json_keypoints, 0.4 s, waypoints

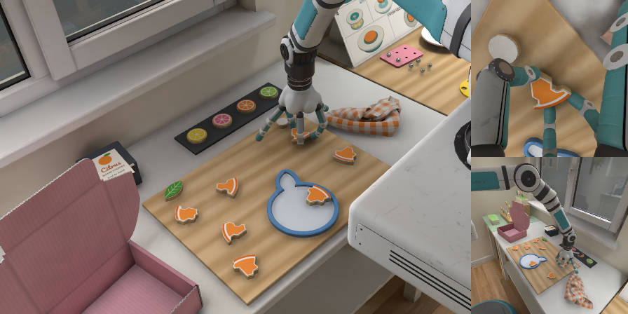R 630 -227 33, 0 0 -100, -97 24 0, 51, tips 0 -32 146, 106 -34 136, 20 28 146, -20 28 146, -107 -35 134. Base. Camera -91 586 926, 58 -47 -66, -69 -72 -10
{"arm": {"points": [629.5, -227.4, 153.2, 664.2, -235.6, 33.2, 594.9, -218.3, 33.2], "thumb": [0.0, -32.2, 146.0], "index": [105.7, -34.3, 135.6], "middle": [19.8, 28.2, 146.2], "ring": [-19.8, 28.0, 145.8], "little": [-106.5, -34.6, 134.3]}, "base": [0.0, 0.0, 0.000]}

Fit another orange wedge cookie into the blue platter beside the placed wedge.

{"arm": {"points": [621.1, -220.9, 176.6, 648.7, -226.3, 56.6, 593.3, -214.7, 56.6], "thumb": [0.0, -24.5, 143.3], "index": [100.3, -32.8, 139.4], "middle": [15.8, 21.9, 143.8], "ring": [-16.3, 21.8, 143.8], "little": [-97.0, -31.4, 141.2]}, "base": [-0.1, -0.2, 0.000]}
